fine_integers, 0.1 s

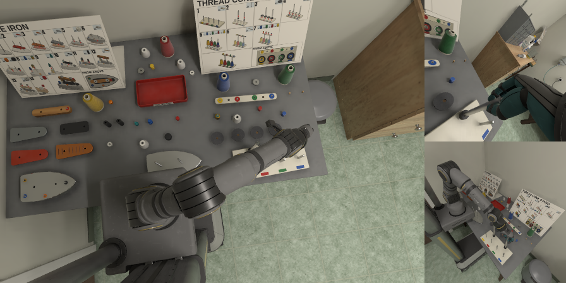R 220 -486 171, 0 1 -100, 34 -94 -1, 5, tips 11 32 103, 18 48 104, 4 50 105. Base. Camera 60 -174 1095, 19 -3 -98, -15 -99 0
21964,-48647,17052,-30814,-5320,-47,453,1069,3176,10337,1827,4798,10436,395,4979,10518,0,0,0

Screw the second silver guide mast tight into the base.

21897,-48849,17132,-31222,2837,-11,0,1565,4575,9738,1665,4041,10147,405,4245,10192,-16,-7,-1
